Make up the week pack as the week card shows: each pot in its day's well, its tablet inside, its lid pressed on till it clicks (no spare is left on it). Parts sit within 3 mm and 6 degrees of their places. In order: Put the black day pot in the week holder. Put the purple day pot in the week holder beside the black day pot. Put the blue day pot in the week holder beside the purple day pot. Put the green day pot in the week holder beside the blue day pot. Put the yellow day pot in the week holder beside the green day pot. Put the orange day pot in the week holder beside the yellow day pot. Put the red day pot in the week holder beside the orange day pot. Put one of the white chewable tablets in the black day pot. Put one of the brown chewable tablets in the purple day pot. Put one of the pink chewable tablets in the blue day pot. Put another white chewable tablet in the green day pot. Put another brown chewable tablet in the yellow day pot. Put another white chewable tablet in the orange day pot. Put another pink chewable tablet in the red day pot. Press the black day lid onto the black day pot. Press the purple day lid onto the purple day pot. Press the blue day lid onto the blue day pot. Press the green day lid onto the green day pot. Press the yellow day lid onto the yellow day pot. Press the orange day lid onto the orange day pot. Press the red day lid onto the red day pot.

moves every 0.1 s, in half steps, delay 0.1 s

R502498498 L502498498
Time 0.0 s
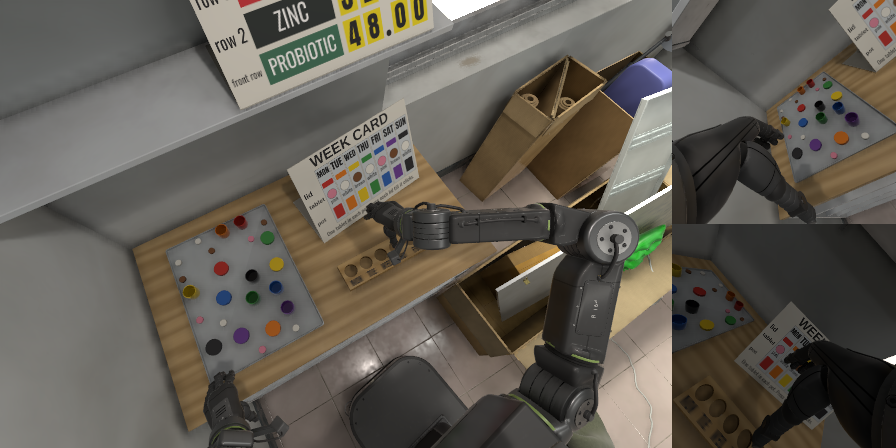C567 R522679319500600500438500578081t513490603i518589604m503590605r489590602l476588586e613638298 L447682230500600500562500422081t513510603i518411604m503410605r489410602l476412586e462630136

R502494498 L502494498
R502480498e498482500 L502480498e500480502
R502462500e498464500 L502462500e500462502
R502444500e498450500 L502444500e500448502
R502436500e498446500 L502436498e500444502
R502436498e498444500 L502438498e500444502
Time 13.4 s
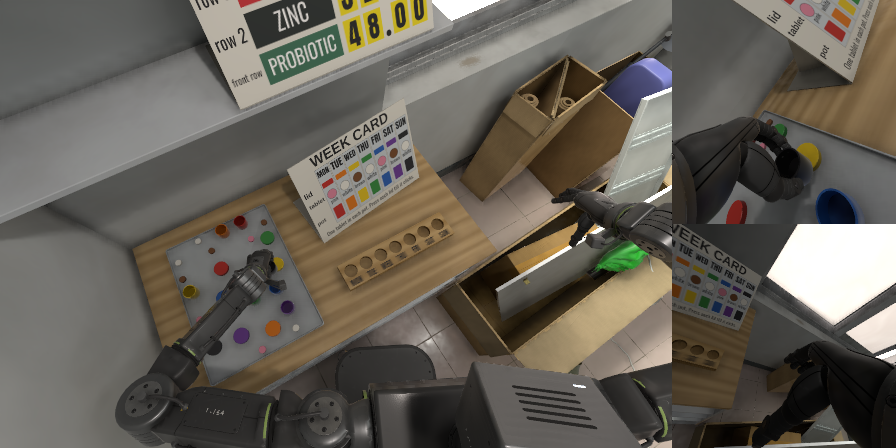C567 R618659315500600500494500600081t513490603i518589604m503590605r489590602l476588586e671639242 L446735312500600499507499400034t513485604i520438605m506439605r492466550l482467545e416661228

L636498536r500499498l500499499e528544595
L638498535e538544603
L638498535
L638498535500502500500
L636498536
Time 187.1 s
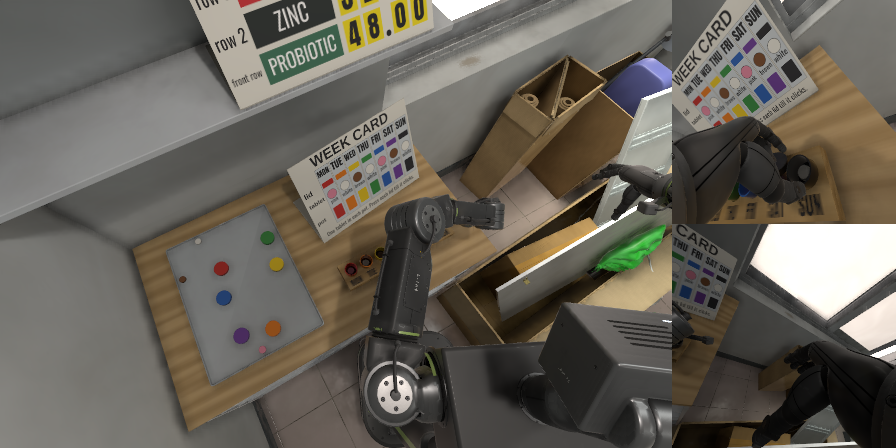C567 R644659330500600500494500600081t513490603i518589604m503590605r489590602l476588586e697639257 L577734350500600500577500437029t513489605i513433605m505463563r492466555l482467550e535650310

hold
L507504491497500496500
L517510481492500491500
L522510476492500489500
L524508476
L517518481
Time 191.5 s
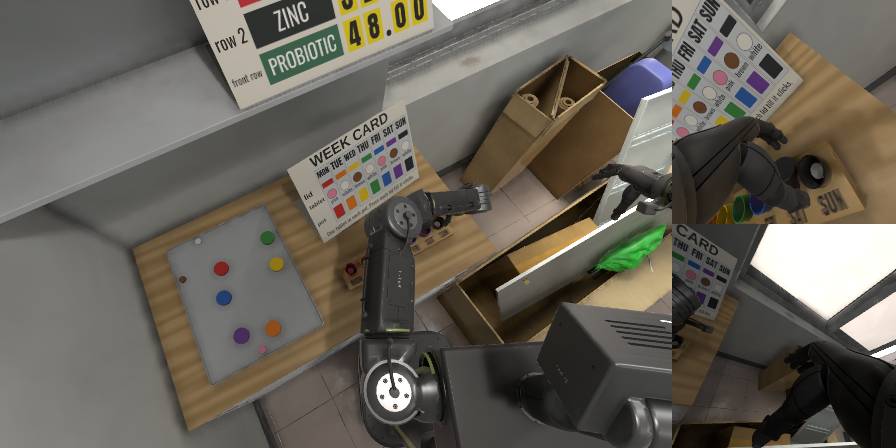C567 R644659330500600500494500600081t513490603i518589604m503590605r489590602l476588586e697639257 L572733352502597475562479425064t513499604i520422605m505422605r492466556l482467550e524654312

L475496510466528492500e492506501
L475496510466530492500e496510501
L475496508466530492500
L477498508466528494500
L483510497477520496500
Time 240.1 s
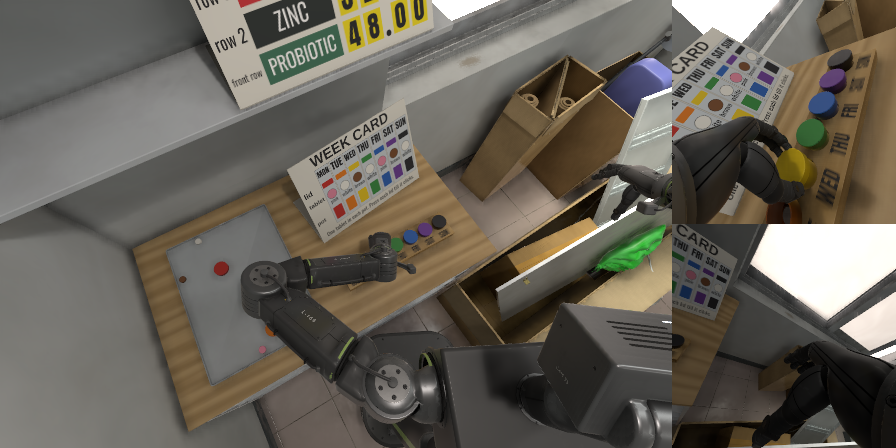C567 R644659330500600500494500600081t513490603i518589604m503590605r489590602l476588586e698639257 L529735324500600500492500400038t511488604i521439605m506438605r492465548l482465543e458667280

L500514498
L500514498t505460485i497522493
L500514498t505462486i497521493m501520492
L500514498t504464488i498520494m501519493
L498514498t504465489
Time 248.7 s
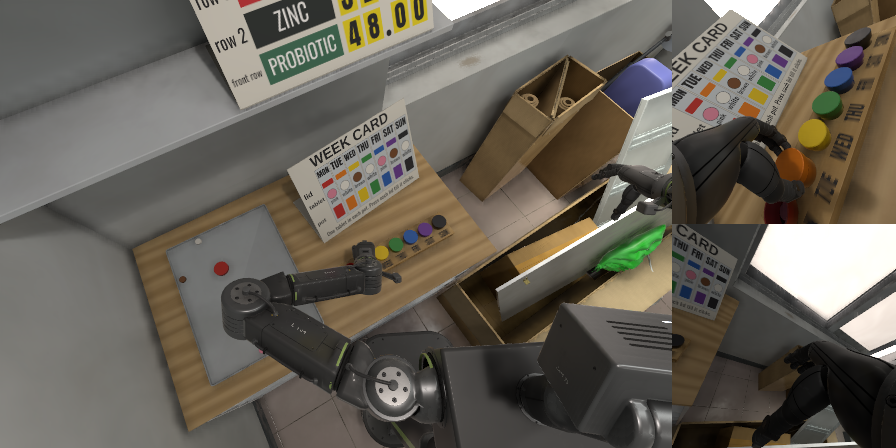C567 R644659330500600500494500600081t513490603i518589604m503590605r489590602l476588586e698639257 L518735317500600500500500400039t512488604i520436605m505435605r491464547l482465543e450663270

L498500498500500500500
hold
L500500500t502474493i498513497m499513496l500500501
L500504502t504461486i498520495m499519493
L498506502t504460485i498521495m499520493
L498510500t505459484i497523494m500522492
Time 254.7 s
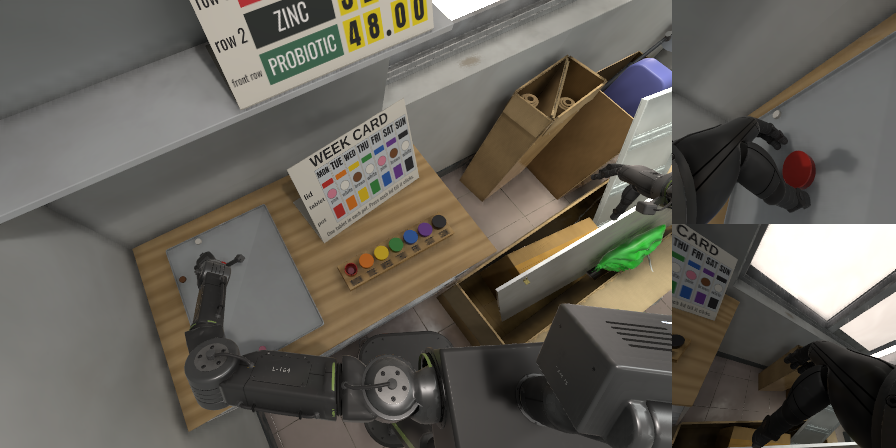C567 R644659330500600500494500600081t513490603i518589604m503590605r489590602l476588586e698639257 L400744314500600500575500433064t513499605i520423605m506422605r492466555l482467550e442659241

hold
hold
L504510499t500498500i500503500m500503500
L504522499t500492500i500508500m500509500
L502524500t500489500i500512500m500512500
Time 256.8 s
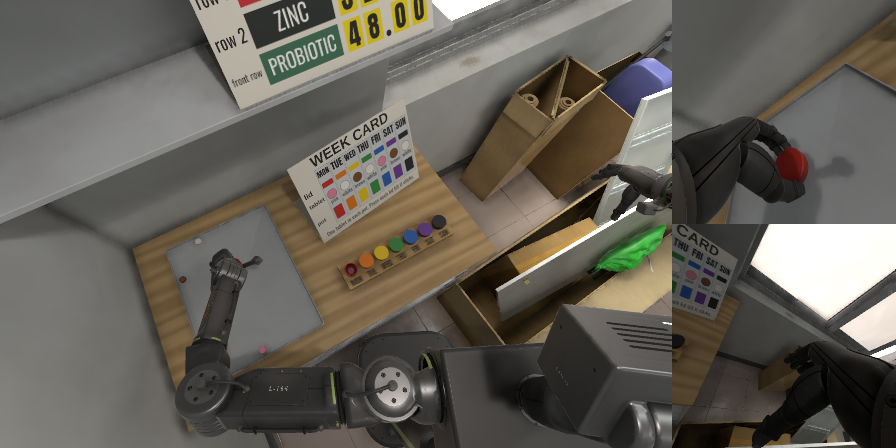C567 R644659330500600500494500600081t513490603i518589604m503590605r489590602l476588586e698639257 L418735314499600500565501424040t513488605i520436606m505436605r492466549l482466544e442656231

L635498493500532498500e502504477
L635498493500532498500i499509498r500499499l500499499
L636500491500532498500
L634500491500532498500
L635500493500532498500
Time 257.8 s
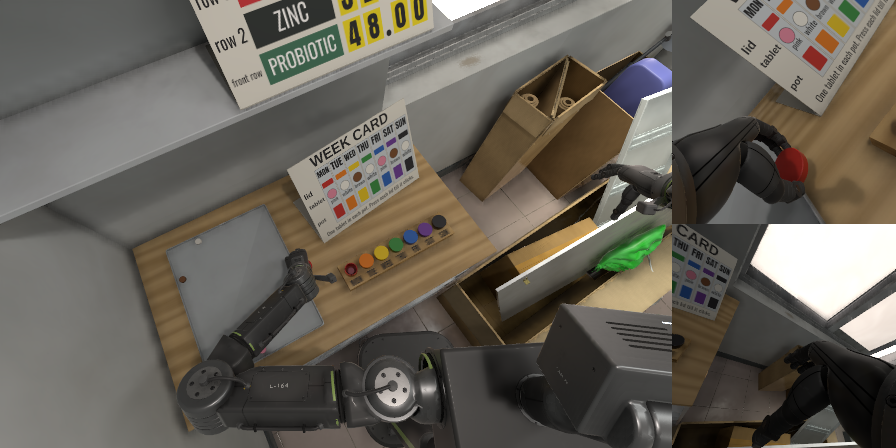C567 R644659330500600500494500600081t513490603i518589604m503590605r489590602l476588586e697639257 L473735312500600500526500403040t513488604i520437605m505436605r492465547l482465543e442657232

L633498494500532498500
L625500493500528500500e506512582
L612500493500526500500e512510585
L588498493500520500500
L566498495500516498500
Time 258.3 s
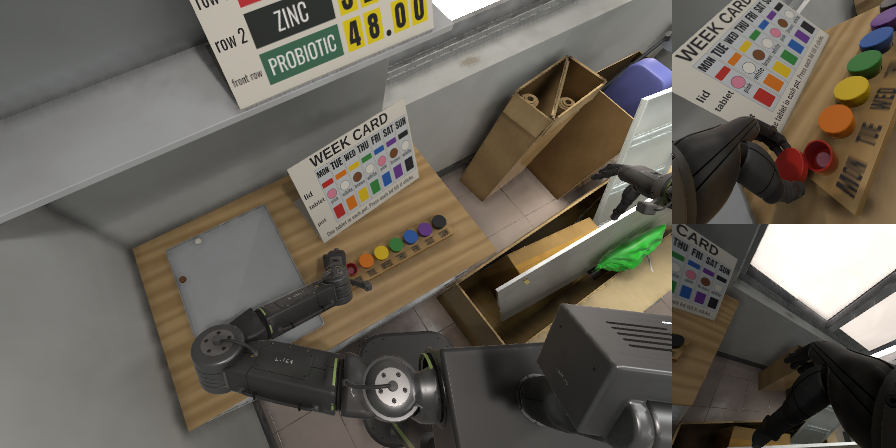C567 R644659330500600500494500600081t513490603i518589604m503590605r489590602l476588586e697639257 L499735311500600500505500400040t513488604i520437605m505436605r492465547l482465543e443659247

L538498496
Lt500488499i500505499m500505499r499499499
L506500497
hold
hold
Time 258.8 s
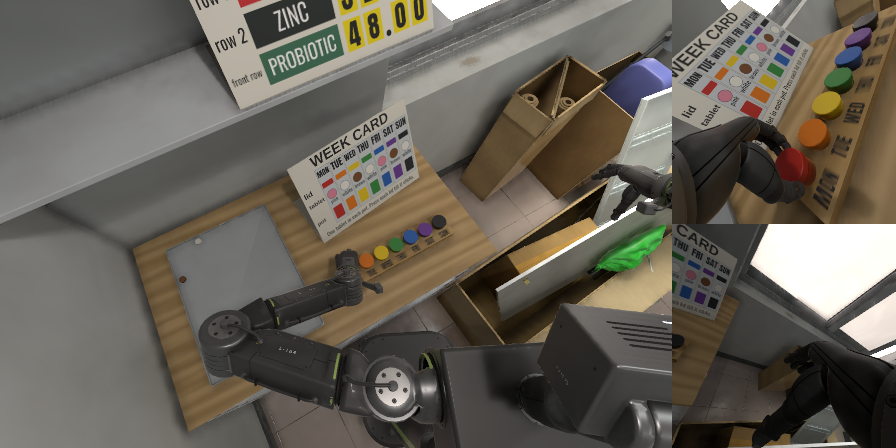C567 R644659330500600500494500600081t513490603i518589604m503590605r489590602l476588586e698639257 L505735311500600500500500400040t512489605i520436605m505436605r491464547l482465543e444660254

hold
hold
hold
L498498498
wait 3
L500500498t502485498i499507499m500507498
L500502500t503475495i498512498m500511497r500500501
L502506502t503469492i498515497m500515496
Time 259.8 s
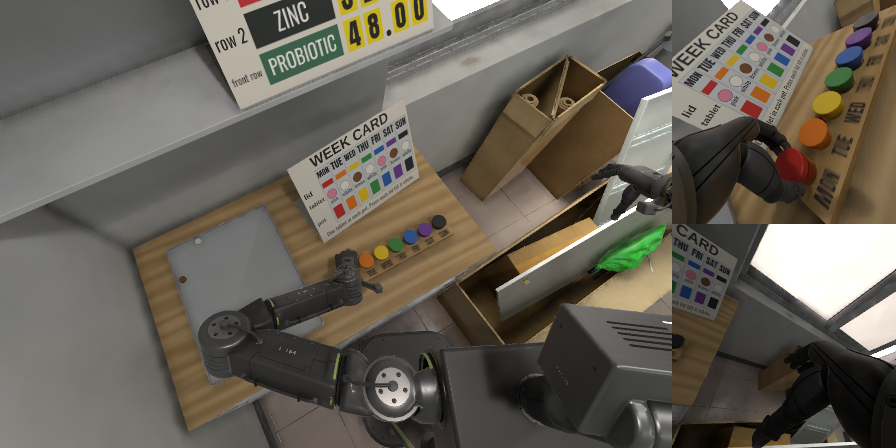C567 R644659330500600500494500600081t513490603i518589604m503590605r489590602l476588586e698639257 L505735311500600500500500400040t512488605i520436605m505436605r491464547l482465543e444660253

L502510502
L502512500t503469491i499516496m499515495
L500512498r500500499
L500514498
L500514498
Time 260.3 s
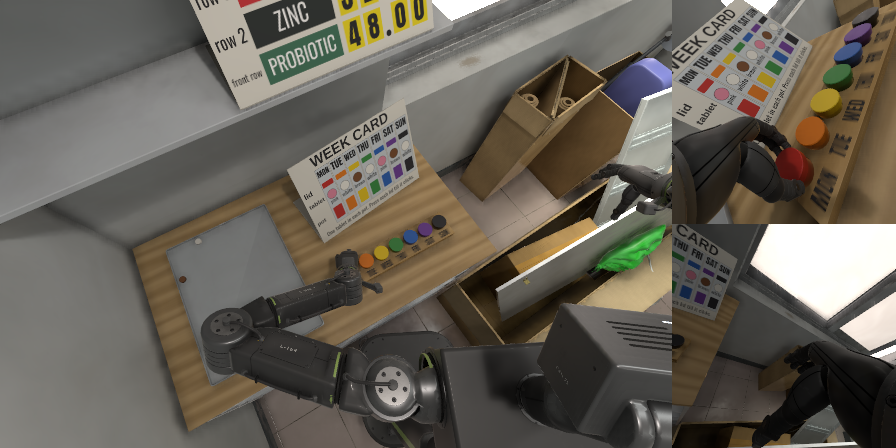C567 R644659330500600500494500600081t513490603i518589604m503590605r489590602l476588586e698639257 L505737311500600500500500400038t513487605i520437605m505436605r491464547l482465543e444661255

L500514498
L500514498
L500514498
L500518498t503465489i498517496m500517495
L500520498t504461486i498519495m500518494
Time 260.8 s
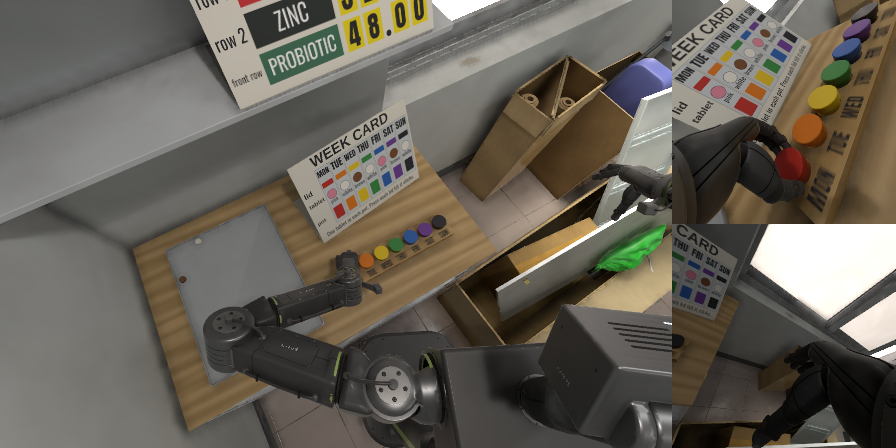C567 R644659330500600500494500600081t513490603i518589604m503590605r489590602l476588586e698639257 L506739311500600500500500400038t513488605i520437605m505437605r491464547l482465543e445662256

L498522498t504458484i498521495m500520493
Li498521494
L497518496
L498500498
hold
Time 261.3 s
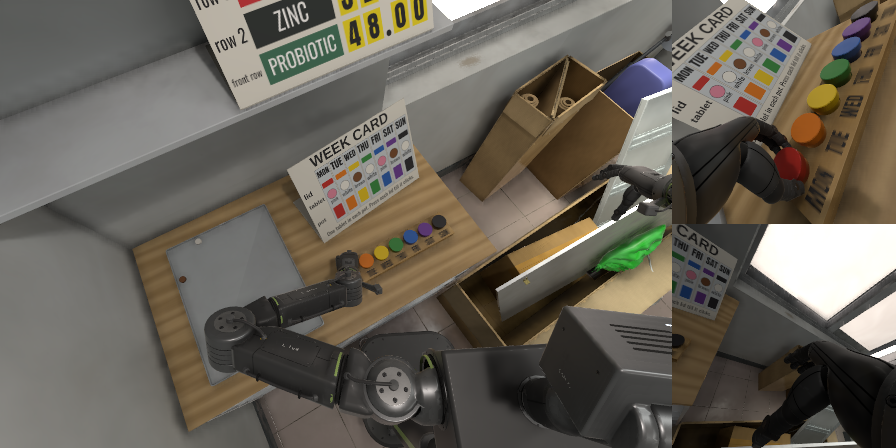C567 R644659330500600500494500600081t513490603i518589604m503590605r489590602l476588586e698639257 L506740311500600501500501400038t512487605i521438605m505437604r491464547l482465543e445662256

hold
hold
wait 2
L497502496t502477495i498511498m499510497
Lt501500500i500501500m500501500
Lt500501500i500499500m500499500
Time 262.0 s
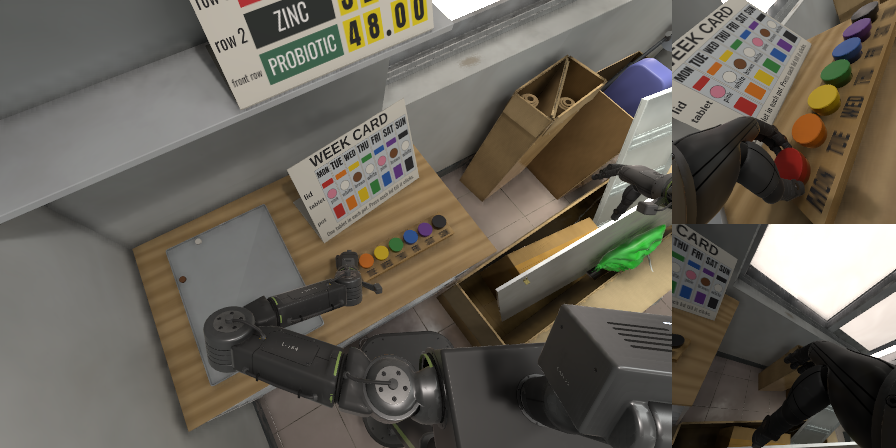C567 R644659330500600500494500600081t513490603i518589604m503590605r489590602l476588586e698639257 L506739311500600500500500400038t512488605i521438605m505437604r491464547l482465543e445662256

L499500496t500501500i500499500m500499500
L499496496t500501500i500498500m500498500
L500490498t500502500i500498500m500498500
L500476498t500507499i500491500m500491500r500501503l500501503
L500462500t500510499i499487500m500486500
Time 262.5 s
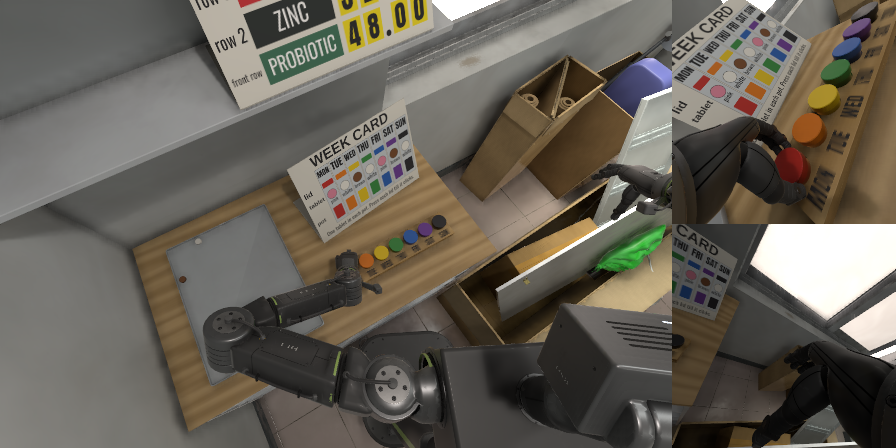C567 R644659330500600500494500600081t513490603i518589604m503590605r489590602l476588586e698639257 L505739311500600500500500400044t512491605i521435605m505434605r491464547l482465543e445662255

L505448505t500511500i499486500m500485501r500501506l500502505
L511436514t500507500m500492500r500501504
L516426524t500502500m500498500r500500503l500500502
L519420529r500500502l501500501
L521418531l501500501
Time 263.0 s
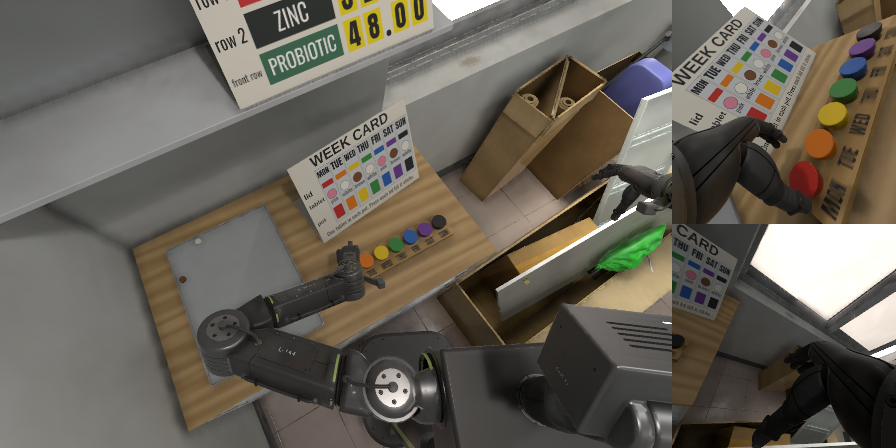C567 R644659330500600500494500600081t513490603i518589604m503590605r489590602l476588586e698639257 L507728313500600500500500400071t512503604i520419605m505419605r491466553l481467548e444659254

L522420533
L522424535r500500501l500500501e510470537
Re500496498 L522430535l500500501e513468538
L519444529r500501501
L516460522
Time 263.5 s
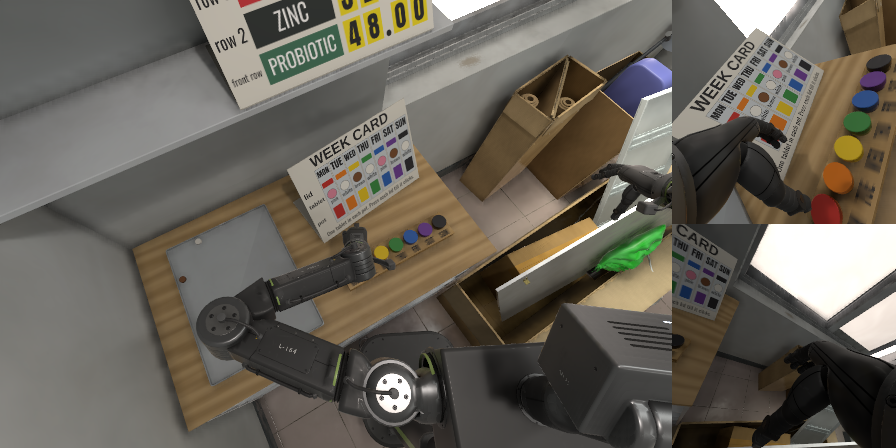C567 R644659330500600500494500600081t513490603i518589604m503590605r489590602l476588586e698638257 L511712321500600500500500400070t512502604i520419605m505419605r491466555l482467549e446653260

L508476513
hold
hold
hold
hold
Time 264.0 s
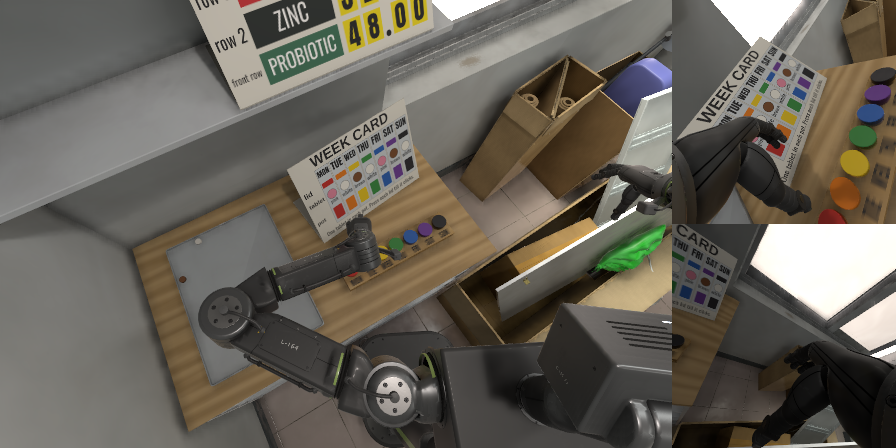C567 R644659330500600500494500600081t513490603i518589604m503590605r489590602l476588586e697638256 L513707324500600500500500400070t512502604i520419605m505419605r491466555l482467550e447651264

hold
hold
hold
hold
hold
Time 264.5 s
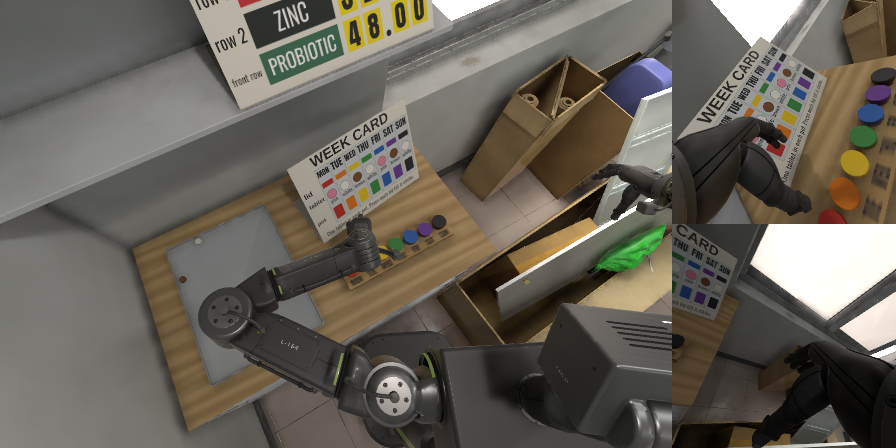C567 R644659330500600500494500600081t513490603i518589604m503590605r489590602l476588586e698638256 L513707324500600500500500400070t512502604i520419605m505419605r491466555l482467550e447651264

hold
hold
hold
hold
hold
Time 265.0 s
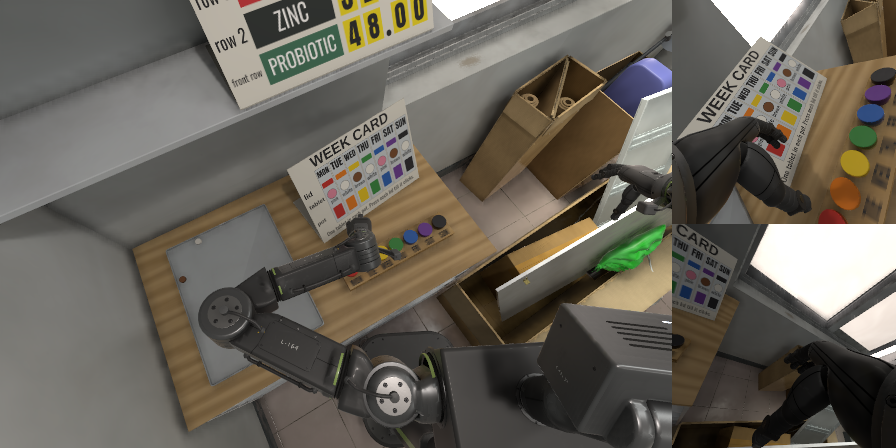C567 R644659330500600500494500600081t513490603i518589604m503590605r489590602l476588586e698638256 L513707324500600500500500400070t512502604i520419605m505419605r491466555l482467550e447651264

done
